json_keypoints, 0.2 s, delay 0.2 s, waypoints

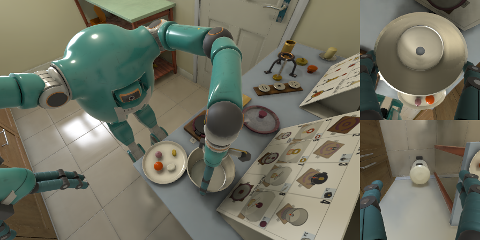R 427 -368 1052, 0 0 -100, 0 100 0, 126, tips 0 -75 146, 12 74 147, -12 74 147. L 593 -10 936, 0 0 -100, 40 -92 0, 126, tips 0 81 142, 12 -78 144, -12 -78 144. Base. Camera 683 -198 1422, -47 40 -79, 69 72 -5
{"right": {"points": [427.0, -368.8, 1172.4, 426.7, -441.3, 1052.1, 426.7, -295.2, 1052.7], "thumb": [0.0, -74.9, 145.6], "index": [11.5, 73.6, 146.7], "middle": [-11.5, 73.6, 146.7]}, "left": {"points": [593.3, -9.8, 1056.3, 621.9, -77.4, 936.5, 564.2, 56.8, 936.1], "thumb": [0.0, 81.2, 141.9], "index": [11.5, -78.0, 144.4], "middle": [-11.5, -78.1, 144.2]}, "base": [0.0, 0.0, 0.000]}

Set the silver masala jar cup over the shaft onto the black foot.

{"right": {"points": [426.3, -368.3, 1172.7, 426.3, -441.4, 1052.7, 426.4, -295.3, 1052.7]}, "left": {"points": [565.5, 21.3, 1117.5, 594.4, -46.6, 997.9, 536.6, 87.6, 997.1], "thumb": [0.0, 63.8, 148.5], "index": [11.5, -63.5, 149.8], "middle": [-11.5, -65.9, 148.8]}, "base": [0.0, -0.4, 0.000]}
